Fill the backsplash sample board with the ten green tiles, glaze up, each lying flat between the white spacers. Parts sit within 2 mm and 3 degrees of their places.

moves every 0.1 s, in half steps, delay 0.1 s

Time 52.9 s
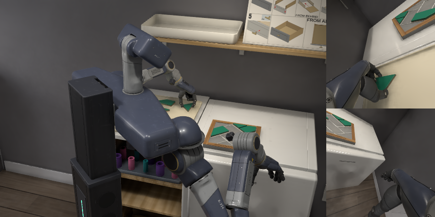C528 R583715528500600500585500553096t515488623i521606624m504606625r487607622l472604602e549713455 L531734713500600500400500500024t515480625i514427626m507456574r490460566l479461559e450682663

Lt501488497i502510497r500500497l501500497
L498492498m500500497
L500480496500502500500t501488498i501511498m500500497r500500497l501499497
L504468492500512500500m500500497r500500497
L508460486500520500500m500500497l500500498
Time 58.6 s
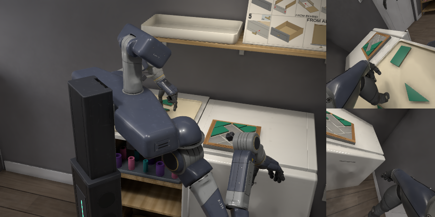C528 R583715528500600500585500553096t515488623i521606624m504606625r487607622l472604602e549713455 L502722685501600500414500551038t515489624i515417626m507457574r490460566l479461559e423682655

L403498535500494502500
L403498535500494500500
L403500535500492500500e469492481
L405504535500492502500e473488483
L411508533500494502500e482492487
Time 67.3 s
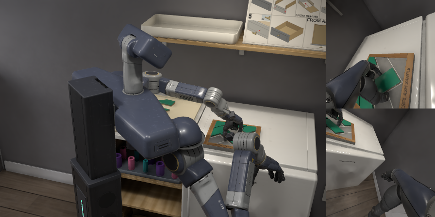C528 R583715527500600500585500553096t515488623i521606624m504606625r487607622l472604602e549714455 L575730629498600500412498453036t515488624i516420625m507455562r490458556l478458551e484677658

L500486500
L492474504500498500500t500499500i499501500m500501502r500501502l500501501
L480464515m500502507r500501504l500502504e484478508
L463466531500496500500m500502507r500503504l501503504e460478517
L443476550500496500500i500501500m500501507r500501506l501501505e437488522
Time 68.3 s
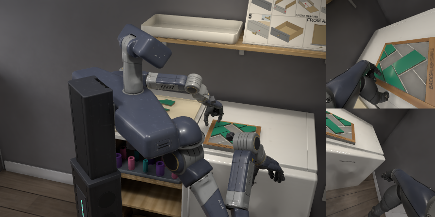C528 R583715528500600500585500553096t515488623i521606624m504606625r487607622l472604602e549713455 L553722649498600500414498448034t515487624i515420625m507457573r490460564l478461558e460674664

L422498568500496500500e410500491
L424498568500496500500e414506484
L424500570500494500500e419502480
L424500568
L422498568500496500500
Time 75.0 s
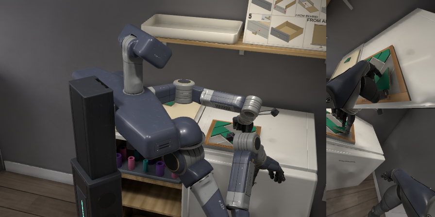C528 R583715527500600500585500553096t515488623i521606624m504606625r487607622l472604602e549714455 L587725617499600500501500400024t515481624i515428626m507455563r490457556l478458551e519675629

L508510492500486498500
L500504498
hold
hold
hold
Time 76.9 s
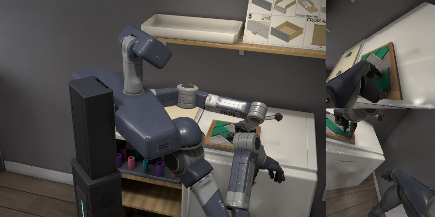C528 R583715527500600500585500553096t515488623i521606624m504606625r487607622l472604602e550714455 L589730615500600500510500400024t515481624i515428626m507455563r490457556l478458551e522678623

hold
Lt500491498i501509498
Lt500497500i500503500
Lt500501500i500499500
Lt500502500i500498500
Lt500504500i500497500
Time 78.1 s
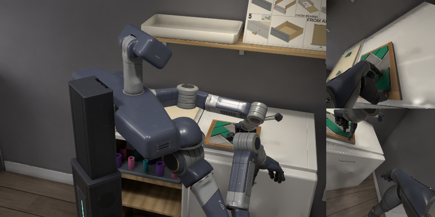C528 R583715527500600500585500553096t515488623i521606624m504606625r487607622l472604602e550714455 L589730615500600500510500400032t514486624i515423626m507455563r490457556l478458551e522678623

L496490500
L496480502t500496500i500504499m499501511r500503510l501502509
L484468508t500494500
L469464519500498500500t500494500i500503500r500502508
L447472534500496500500t500495500m500500503l500500502e470480553
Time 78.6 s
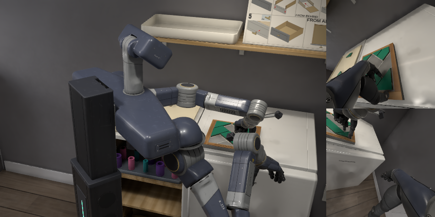C528 R583715527500600500585500553096t515488623i521606624m504606625r487607622l472604602e550714455 L587726616500600500510500400029t515485624i515426625m506457572r490459563l479461558e521676625

L429482544500496500500t500498500i500502500m500500501e452466571
L417492550500496500500t500494499i501508499m500500498r500500498l500500498e440454578
Re502500500 L411496553t500499500i500502500m500499500r500500501l501500500e434444572
L409498553498496500500t500495499i500505499m500500499r500500499l500500499e430440564
L409500553t500501501i500496501m500500502r500500501l500500501e426432554
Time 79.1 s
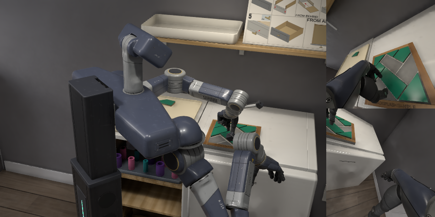C528 R583715527500600500585500553096t515488623i521606624m504606625r487607622l472604602e549714455 L569722628500600501513501401020t515479624i515430625m506456573r490460565l479461559e508666643

L409500553500496502500i500497500e427424540
L410498555500496502500e423436534
L410498555500496502500t500501500e417462534
L409500553500496502500e413480533
L411500553e407498531
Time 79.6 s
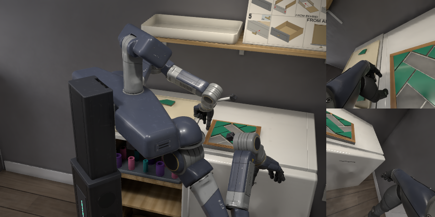C528 R583715527500600500585500553096t515488623i521606624m504606625r487607622l472604602e549713455 L544722643500600500516500401023t515480625i515427625m506457574r490460566l479461560e486650656

L413498553500496500500e399520531
L411498553e393532525
L411500553500496500500e390526515
L411500553e392508501
L411500553500498502500e394492489
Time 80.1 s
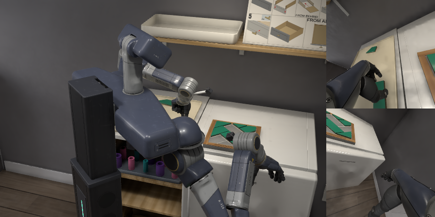C528 R583715528500600500585500553096t515488623i521606624m504606625r487607622l472604602e549713455 L520722658500600500520500402023t515480624i515427625m506457574r490460566l479461560e456654663

L411498551500496502500e397486479
L413498551e401488471
L415504550500496500500e403506467
L421510546e415518466
L437518536502496500500e435512472
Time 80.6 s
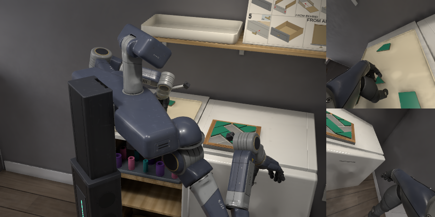C528 R583715527500600500585500553096t515488623i521606624m504606625r487607622l472604602e550714455 L496722673500600500523500403023t515480624i515427625m506457574r490460566l479461560e427652657

L453524527502496500500
L472526515500496500500
L488522504
L496512500
hold
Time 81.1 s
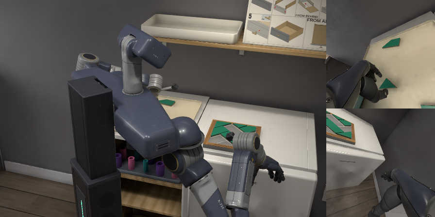C528 R583715528500600500585500553096t515488623i521606624m504606625r487607622l472604602e550714455 L485729679500600499525499403023t515480624i515427625m506456575r490460566l479461560e416656652

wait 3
L500498498
hold
hold
L500508496500498500500
L502518496
L502522498
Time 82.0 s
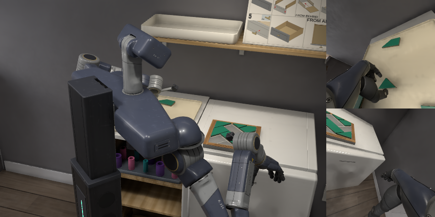C528 R583715528500600500585500553096t515488623i521606624m504606625r487607622l472604602e550714455 L485730679500600500526500403023t515480624i515427625m506456575r490460566l479461560e417657653

L500518500
L498512498
L498508498
hold
hold
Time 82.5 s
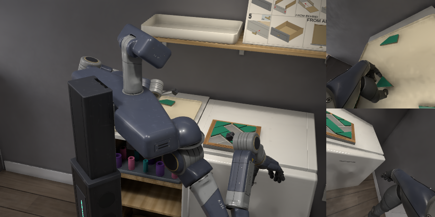C528 R583715528500600500585500553096t515488623i521606624m504606625r487607622l472604602e550714455 L486734679500600499526500404023t515480624i515427625m506456575r490460566l479461560e417660654

Lt500495500i500503500
Li500504500
Lt500495500
Lt500495500i500504500
hold
Lt500499500i499500500
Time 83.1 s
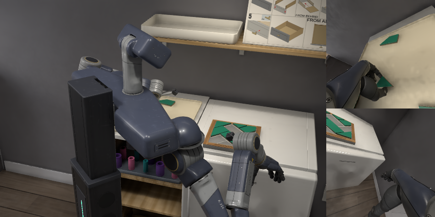C528 R583715528500600500585500553096t515488623i521606624m504606625r487607622l472604602e550714455 L486734679500600500526500404016t515474625i516430625m506457574r490460566l479461560e418660654

Lt500496499i500504499m500500499r500500499l500500499
Lt501491498i501508498m500500497r500500497l500500497
L498498498i501510498l501500497
L498490498t500490497i501510498m500500497r500500497
L500482498i501510498m500500497r500500497l501499498
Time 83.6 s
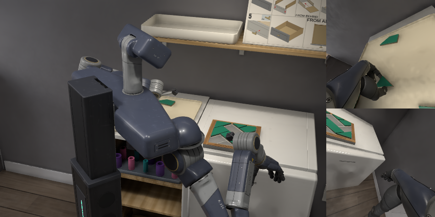C528 R583715528500600500585500553096t515488623i521606624m504606625r487607622l472604602e550714455 L486734679500600499526499404014t515473624i515432625m506456572r490460563l479461557e417660654

L506472494500502500500t500489497i501510498m500500497l501500498e504478500
L512462490500504500500m500500497r500500497l500500498
L527462479502504500500t501490498i501511498m500500497l500500498
L545468465500504500500m500500497r500499497l500500498
L563478454500504500500i502511497m500500497l500499498e567494532
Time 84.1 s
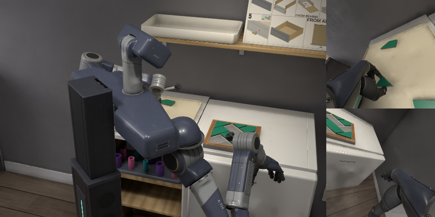C528 R583715528500600500585500553096t515488623i521606624m504606625r487607622l472604602e550714455 L490726675500600500524500403013t515472624i515432625m506456567r490460559l479460554e420656654

L574488446500504500500e591496535
L582494440500504500500t501489497m500499498r500499498l500499499
L586498437500504500500
L586500435498504500500e621496517
L586500435498504500500m500499499r499498499l500499499e620478505
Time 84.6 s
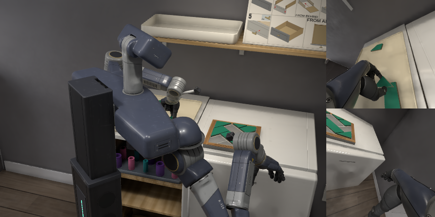C528 R583715528500600500585500553096t515488623i521606624m504606625r487607622l472604602e550714455 L512724660500600500520500402014t515472624i516432625m506455564r490458556l478459552e445657663

L586498435500504500500e624476490
L586498435500504500500e617478481
L586498437500504498500e613488471
L586498435500504498500e605482463
L586498435500506500500e603492455
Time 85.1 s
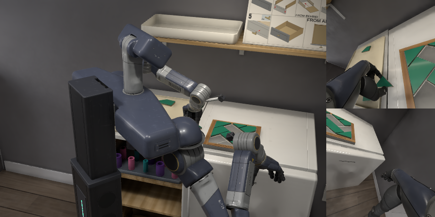C528 R583715527500600500585500553096t515488623i521606624m504606625r487607622l472604602e549713455 L537723642500600500517500401014t515472624i516432625m506455563r490457556l478458551e478651659

L586498437e595510453
L582502440498504498500e585518452
L578502444498504498500e575516450
L567504450500504498500e563514452
L551508461500504498500
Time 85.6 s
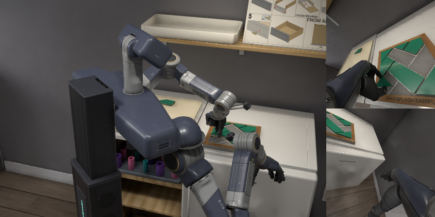C528 R583715527500600500585500553096t515488623i521606624m504606625r487607622l472604602e549713455 L560724625499600500513500401014t515472624i516432625m506455563r490457556l478458551e503653645

L533510475500506498500
L518512487
L506506496
hold
hold
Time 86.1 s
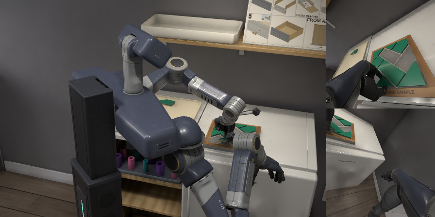C528 R583715527500600500585500553096t515488623i521606624m504606625r487607622l472604602e549714455 L567726620500600500510500401014t515472624i516432625m506455563r490457556l478458551e511656639

hold
L496500500
L496500502
hold
Lt502489498
L496498500
hold
L496500500
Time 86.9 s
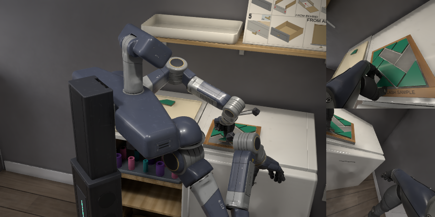C528 R583715527500600500585500553096t515488623i521606624m504606625r487607622l472604602e549714455 L567726620500600500510500400014t515472624i516432625m506455563r490457556l478458551e510656639

L496506500
L494514500
L496516500
L496512500
hold
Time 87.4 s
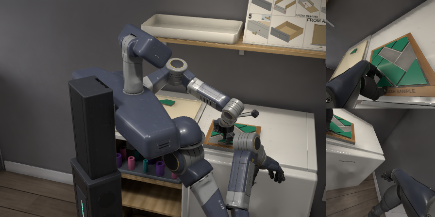C528 R583715527500600500585500553096t515488623i521606624m504606625r487607622l472604602e549714455 L566729620500600500510500400014t516472625i516432625m506455563r490457556l478458551e510657639

L498500500
hold
hold
Lt500494499i500505499
Lt501500500i500501500
Lt500502500i500499500
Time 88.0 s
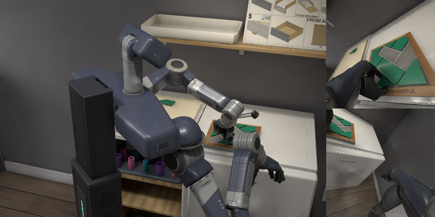C528 R583715527500600500585500553096t515488623i521606624m504606625r487607622l472604602e549714455 L566730620500600500510500400014t516472625i515432625m506455563r490457556l478458551e511658639

Lt500503500i500498500
Lt500503500i500498500
hold
Lt500503500i501500500
Li500502500
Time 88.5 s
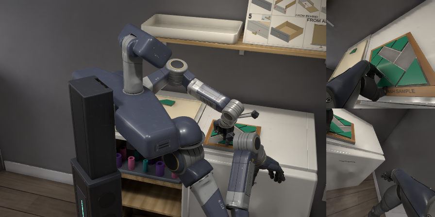C528 R583715527500600500585500553096t515488623i521606624m504606625r487607622l472604602e549714455 L566730620500600500510500400018t516475624i515429625m506455563r490457556l478458551e511658639

L498494500
L498484500t500502500i500501500
L488474504500496500500t500510500i500492500m500501504r500501502l500501501
L472466511500488500500t500513500i500487500m500501506r500502506l501502505e486468506
L451468519500484500500i500488500m500500506r500501504l500501503e474452513
L427478530500482500500m500500506r500503504l501501505e459462527
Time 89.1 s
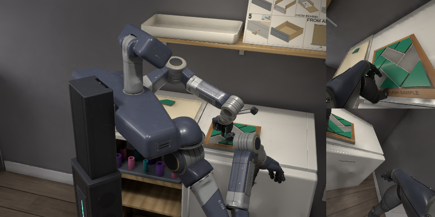C528 R583715527500600500585500553096t515488623i521606624m504606625r487607622l472604602e549714455 L564725621500600500514500401030t515484624i515423625m506456566r490458558l478459553e509654640

L411490539500480500500m500501505r500502504l501501504e443476542
L403496541500480500500m500501504e435484544
L401498543500480502500l500501502e431486542
L401498541500480502500r500500502e427488538
L403498541500480502500l500500501e423494536
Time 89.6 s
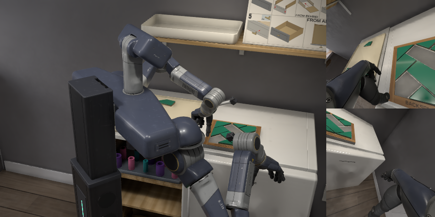C528 R583715527500600500585500553096t515488623i521606624m504606625r487607622l472604602e549714455 L540722631500600500532500405038t515490624i515417625m506456574r490461564l479461559e493646651

L403500541500480502500r500499501e415518540
L401500541498480500500r500499501e405536539
L401500541500480500500e397546535
L401500541500480500500e393536523
L401500541500480502500e394522509
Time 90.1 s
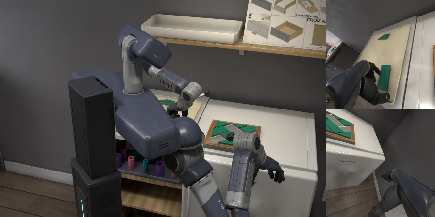C528 R583715527500600500585500553096t515488623i521606624m504606625r487607622l472604602e549714455 L514722643500600500550500413039t515490624i515417625m506456574r490460566l478461560e467652662

L401498541500480502500
L403498541502480500500
L403500539502480500500
L403500539500480502500e397472463
L403498541500480502500e397474453
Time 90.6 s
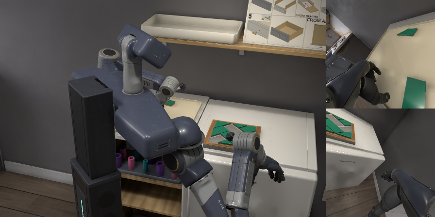C528 R583715528500600500585500553096t515488623i521606624m504606625r487607622l472604602e549714455 L487722655501600500565500424039t515490624i515417625m506456574r490460566l478461560e435654660

L401498541500480500500
L403502539500480500500
L407504537502480502500
L419512532502480502500
L437522526500480500500e467496467
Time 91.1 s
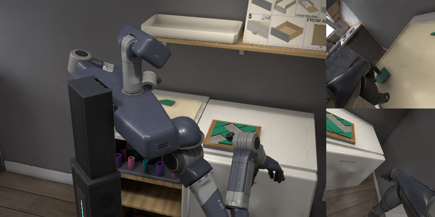C528 R583715528500600500585500553096t515488623i521606624m504606625r487607622l472604602e549714455 L460722666500600500579500438039t515490624i515417625m506456574r490460566l478461560e408650645

L458526517500480500500e488490486
L478524507502480500500e506494504
L492516500502486500500e512496510
L498506500500494500500e506496506
hold
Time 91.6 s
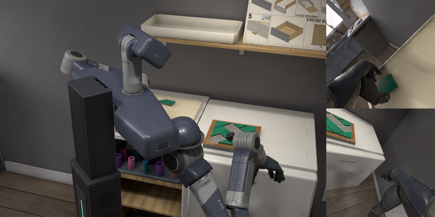C528 R583715528500600500585500553096t515488623i521606624m504606625r487607622l472604602e550713455 L450729671500600500588500453039t515490624i515417625m506456574r490460566l478461560e404649641

hold
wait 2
L500500498
L500500496
hold
L500498498
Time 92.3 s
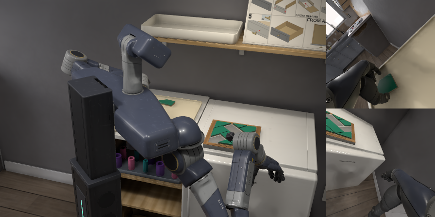C528 R583715528500600500585500553096t515488623i521606624m504606625r487607622l472604602e549714455 L450729670500600500589500454039t515490624i515417625m506456574r490460566l478461560e405649641

hold
hold
L500510498
L500518498
L500522498
L498520498
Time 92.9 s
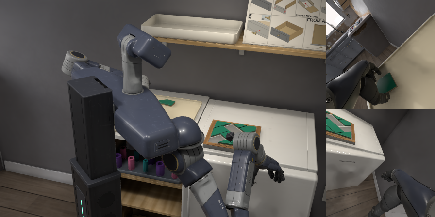C528 R583715528500600500585500553096t515488623i521606624m504606625r487607622l472604602e549714455 L450731670500600500589500454039t515490624i515417625m506456574r490460566l478461560e405650642

L498514498
L500506498
hold
hold
L498500498t500496500i500504500
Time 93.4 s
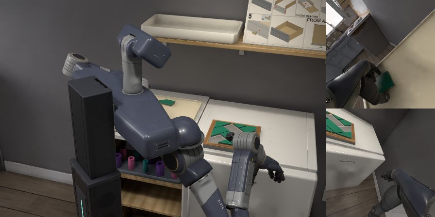C528 R583715528500600500585500553096t515488623i521606624m504606625r487607622l472604602e549714455 L451734670500600500589500454039t515490624i515417625m506456574r490460566l478461560e405653643

Lt500488500i500512500
Li500512500
Lt500490500
Lt500497499i500504499
Lt500492498i501510498m500500497r500500497l501500498
L498498500t501487497i502515497
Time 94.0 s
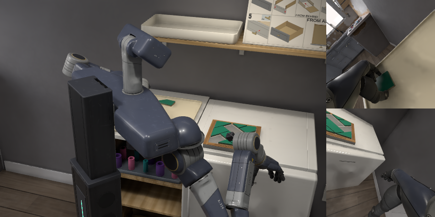C528 R583715528500600500585500553096t515488623i521606624m504606625r487607622l472604602e549714455 L450734670500600500589500454030t515484625i515423626m506456574r490460566l478461559e405653643

L498492500t501486498m500500497r500500497l501500497
L500482498t501484498i501515498m500500497r500500497
L504472496500504502500t501485498m500500497l501500497
L510464494500510502500m500500497r500500497
L528464487500512500500
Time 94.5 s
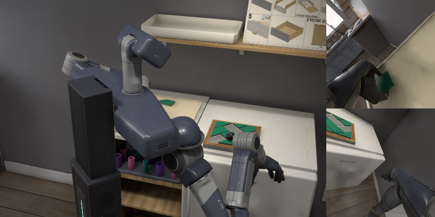C528 R583715528500600500585500553096t515488623i521606624m504606625r487607622l472604602e549714455 L451730670499600500588501452029t515484624i515424626m506456568r490460561l479461555e405651643

L543466479500512498500m500500497r500499497l500500498
L563476474500512500500
L577486470500512500500m500500497r500499498l500499498
L587494465500512500500e580512558
L591498463500512500500m500499498r500499498l500499499e598502555
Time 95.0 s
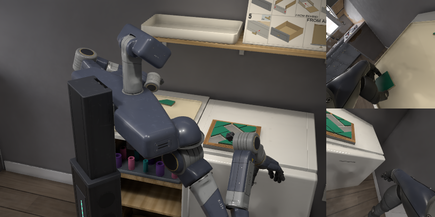C528 R583715528500600500585500553096t515488623i521606624m504606625r487607622l472604602e549714455 L467723664500600500581501442029t515484624i515424626m506456564r490459558l479460552e415649650

L593498461500512500500e605504549
L595498461500512498500
L595500461498512498500r499498499l500499499e603532533
L593500461498512500500e611518521
L595500461500512500500e616502509
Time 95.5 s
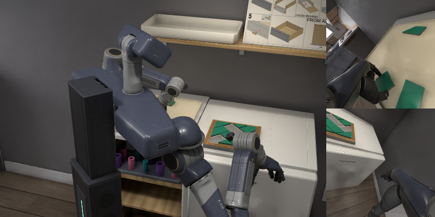C528 R583715528500600500585500553096t515488623i521606624m504606625r487607622l472604602e549714455 L494723653499600500574500433029t515484624i515424626m506455563r490457556l478459551e443653662

L595498461500512498500e610488497
L593498461500512498500e606474485
L593498461500514500500e609462471
L595498461500514500500e607456459
L595498461500512498500e597462453
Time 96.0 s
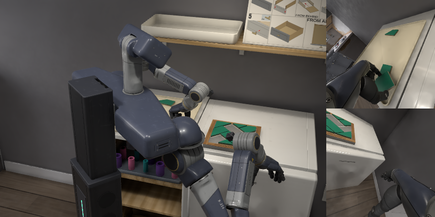C528 R583715528500600500585500553096t515488623i521606624m504606625r487607622l472604602e549714455 L521723642499600500565501424029t515484624i515424626m506455563r490457556l478458551e475649659

L593498463498512498500e587478451
L591498463498512498500e579500456
L589500465500512498500e573516458
L583502468500512500500e567520458
L569504472500512500500
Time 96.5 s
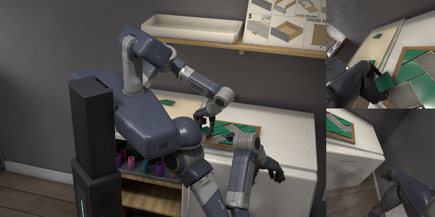C528 R583715527500600500585500553096t515488623i521606624m504606625r487607622l472604602e549714455 L547724632499600500556500417029t515484624i515424626m506455563r490457556l478458551e499645646

L553506478500514498500
L534512485500514498500
L518512493500512498500
L506506498
hold
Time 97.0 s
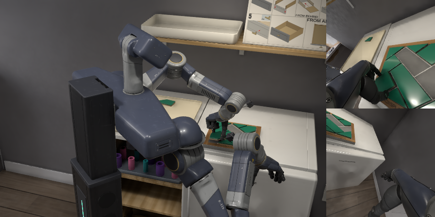C528 R583715527500600500585500553096t515488623i521606624m504606625r487607622l472604602e549714455 L559726628499600500546500411029t515484624i515424626m506455563r490457556l478458551e509649639

Lt499485498i502516497
hold
hold
L496500500
L496500502
